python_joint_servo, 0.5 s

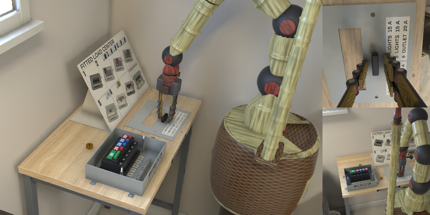R joints -2 1 44 110 0 24 -92, 434 13 29, 0 0 -100, -100 -7 0, 35. Torso joints 266. Camera -97 1357 975, 32 -78 -53, -90 -43 10
arm.servo_j([-0.031, 0.022, 0.774, 1.922, -0.002, 0.423, -1.613])
arm.gripper.move(0.035)
torso.move(0.266)

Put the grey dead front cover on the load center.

arm.servo_j([-0.031, 0.024, 0.772, 1.919, -0.004, 0.428, -1.610])
arm.gripper.move(0.000)
